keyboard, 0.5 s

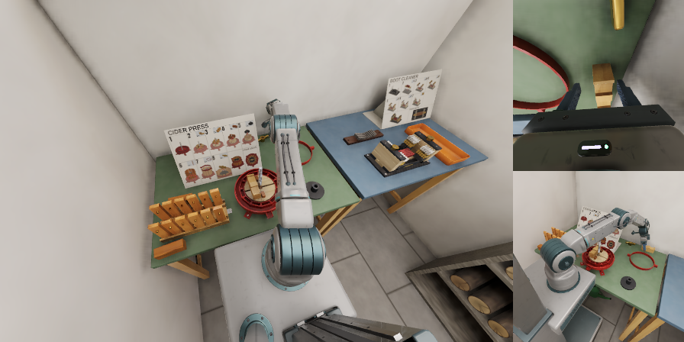R 166 722 857, 33 92 21, -45 -5 89, 68. Base. Camera 764, 0 80 60, 100 0 0

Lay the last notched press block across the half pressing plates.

> f2 x40
